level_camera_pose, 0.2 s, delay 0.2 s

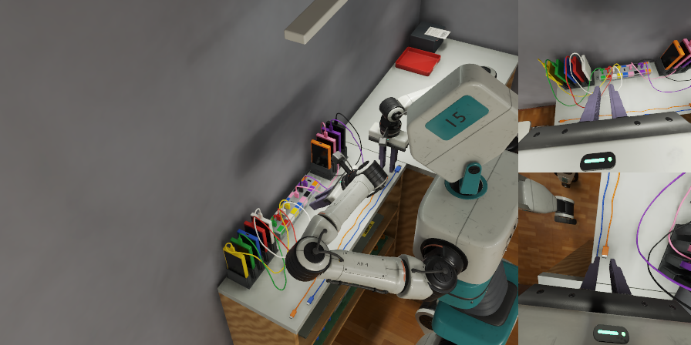R 285 1496 1402, 0 100 0, -84 0 55, 24. L 31 1301 1099, -53 77 36, 56 0 83, 20. Base. Camera 1544, -8 72 69, 99 11 0
R571874600500600500416500555024 L508825525447577536556500583020 B500500500

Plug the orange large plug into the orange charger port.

R571882599500600500416500554024
